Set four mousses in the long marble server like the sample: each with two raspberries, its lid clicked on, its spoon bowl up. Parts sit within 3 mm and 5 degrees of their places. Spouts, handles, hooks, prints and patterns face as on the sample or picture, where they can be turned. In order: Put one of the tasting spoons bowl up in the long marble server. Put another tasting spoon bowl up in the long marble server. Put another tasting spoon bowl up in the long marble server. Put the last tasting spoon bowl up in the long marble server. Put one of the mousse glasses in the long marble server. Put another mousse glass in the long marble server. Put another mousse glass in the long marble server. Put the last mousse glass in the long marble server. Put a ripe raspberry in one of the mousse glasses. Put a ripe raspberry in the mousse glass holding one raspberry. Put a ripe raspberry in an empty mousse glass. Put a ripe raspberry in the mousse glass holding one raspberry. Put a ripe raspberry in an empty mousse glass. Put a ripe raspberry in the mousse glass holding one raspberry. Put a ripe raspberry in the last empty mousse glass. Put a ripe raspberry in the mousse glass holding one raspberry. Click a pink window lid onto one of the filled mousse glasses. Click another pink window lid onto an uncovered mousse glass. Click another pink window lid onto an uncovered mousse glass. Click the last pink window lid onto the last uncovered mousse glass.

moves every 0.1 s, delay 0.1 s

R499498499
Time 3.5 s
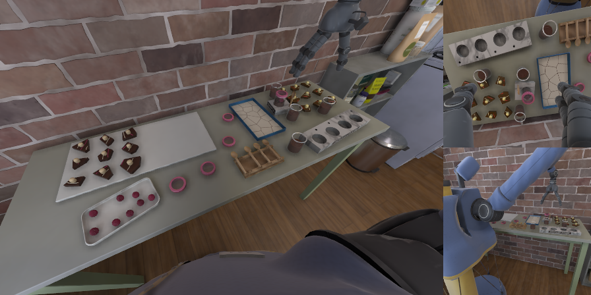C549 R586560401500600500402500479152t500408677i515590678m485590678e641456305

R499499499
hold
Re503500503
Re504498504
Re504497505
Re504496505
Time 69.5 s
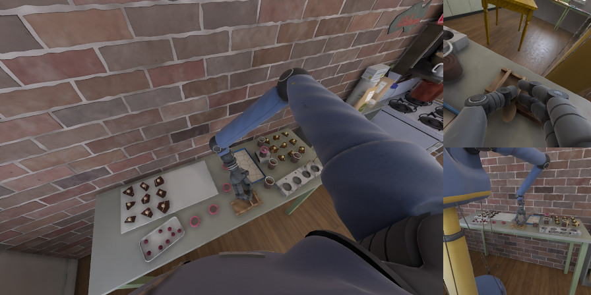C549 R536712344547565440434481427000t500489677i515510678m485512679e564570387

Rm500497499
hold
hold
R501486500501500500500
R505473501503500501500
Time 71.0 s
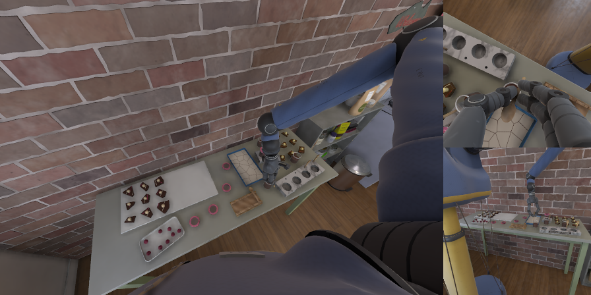C549 R568686359523597493438509422000t500489676i515511678m485511679e627532367

R528499509513499506500e559507455
R528499510513499506500e560509449
R525499509512499506500e557513446
R523500507511499506500e552516444
R521500507510499506500
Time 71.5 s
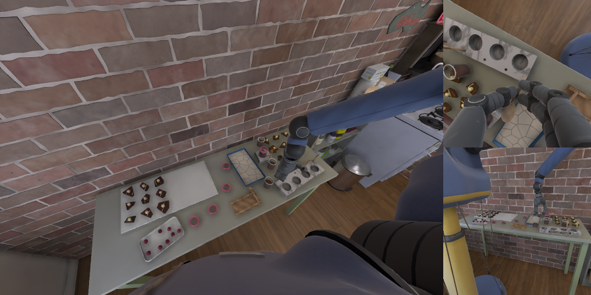C549 R583686366511598516438519424000t500489676i515511678m485511679e656536343

R520500508510499505500
R520500508510499505500
R520501507510499506500
R521503507510499506500
R521505507510499506500
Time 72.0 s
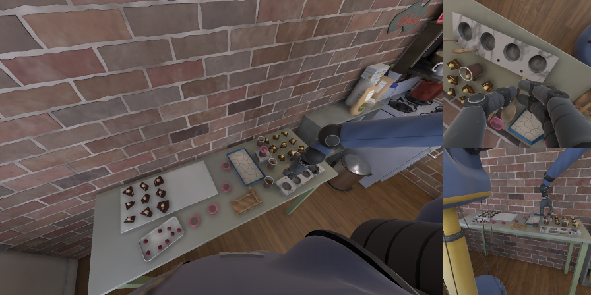C549 R593686371502595532437526427000t500489676i515511678m485511679e680546311

R520505507510499506500
R520505508511499507500e519525433
R523506509512499507500e515520435
R532510511515499509500e511517434
R534513512516499510500
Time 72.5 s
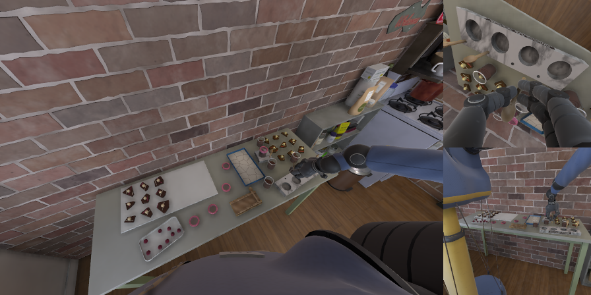C549 R604690377491587549434531432000t500489676i515511678m485511679e691560278

R527514508513498508500
R514513505508498504500e500497500
R504507502e500494507
hold
R498499499501500501500
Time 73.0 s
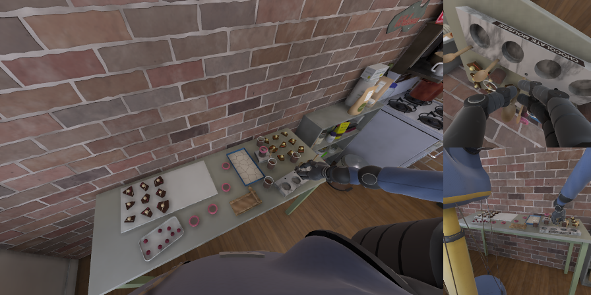C549 R616696382481576563432536436000t500489676i515511678m485511679e692561266

hold
hold
hold
hold
hold
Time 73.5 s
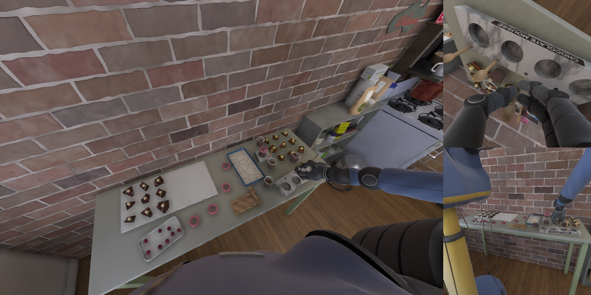C549 R616696382480575563432536436000t500489676i515511678m485511679e693561266

R498498500
R497498500
hold
hold
hold
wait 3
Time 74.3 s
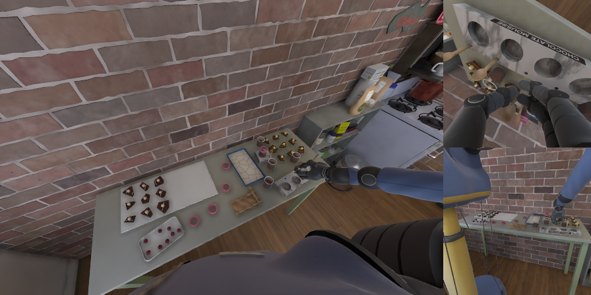C549 R615696383480575563432536436000t500489676i515511678m485511679e693561267

hold
R500498498
hold
hold
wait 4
R500500499
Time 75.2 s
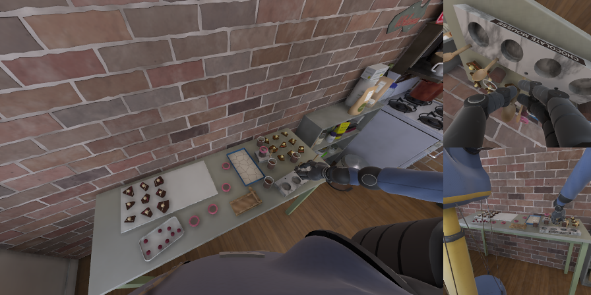C549 R615696382480575563432536436000t500489676i515511678m485511679e693561266

R501503498501500500500
R501505498e499496510
R500506499e499494514
R500507499e498497514
R499507499e498499513
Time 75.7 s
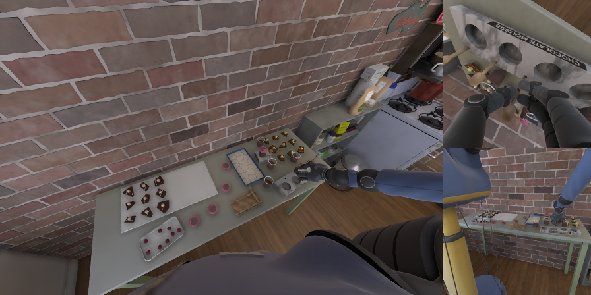C549 R616700382480575564432536436000t500489676i515511678m485511679e692560270

R499506499e498499513
R499507498
R499507498
R500506499
R500503499
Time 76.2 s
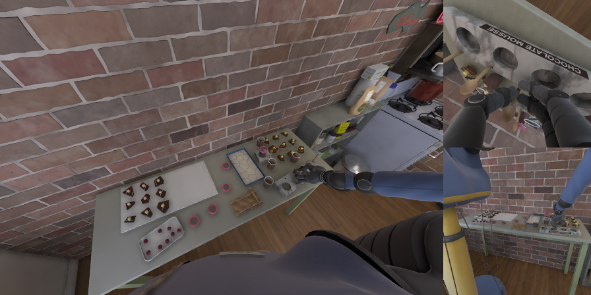C549 R616704382480574564431536437000t500489676i515511678m485511679e691560277

hold
hold
Rt500501500
Rm500499500
Rt500499500i500501500m500501500
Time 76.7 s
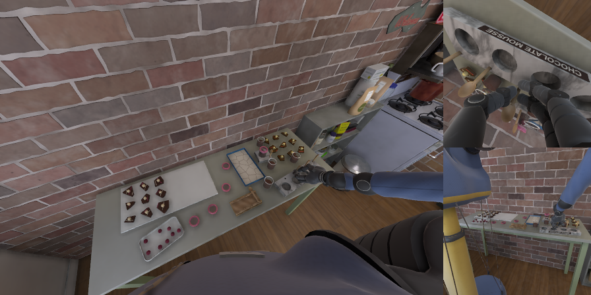C549 R616705382480574564431536437000t500488677i515511678m485511678e691560278

Rt500498500i500503500m500502500
Rt500496500i500504500m500504500
Rt500495500i500505500m500505500
Rt500495500i500504500m500505500
hold
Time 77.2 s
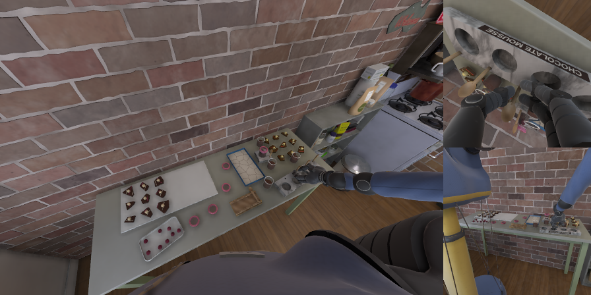C549 R616705382480574564431536437007t500485677i515514678m485514679e691560278

hold
hold
hold
hold
hold
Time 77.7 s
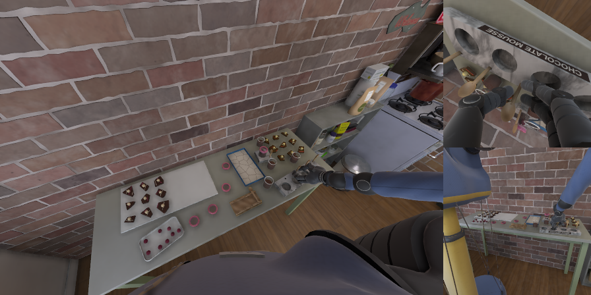C549 R616705382480574564431536437013t500482677i515516678m485518679e691560278

hold
hold
hold
R503494488e504497488
R505488477498500498500e506492475
